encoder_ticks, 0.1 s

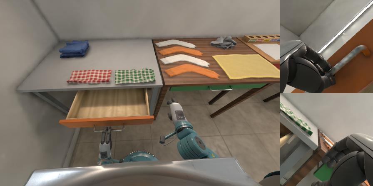R joints -11 31 -38 143 -47 -65 59, 382 -175 832, 53 -5 -85, 85 -7 53, 42, tips 15 18 124, 21 75 125, 4 75 125. L joints -7 22 -53 73 -135 -91 143, 315 168 728, 99 0 -13, -13 0 -99, 0, tips 16 -43 123, 22 -56 125, 3 -56 125. Torso joints 250. Base. Head -3 54. Camera 166 -4 1294, 58 -3 -81, -5 -100 0
1918,2397,1617,3672,1508,1308,2718,42,15,18,124,21,75,125,4,75,125,1966,2299,1444,2874,513,1012,3680,0,16,-43,123,22,-56,125,3,-56,125,250,0,0,2048,2015,2667

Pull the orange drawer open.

1916,2397,1617,3674,1504,1309,2719,42,15,18,124,21,75,125,3,76,125,1948,2304,1437,2880,504,993,3675,0,20,-75,104,19,-34,114,5,-46,119,250,0,0,2048,2015,2666
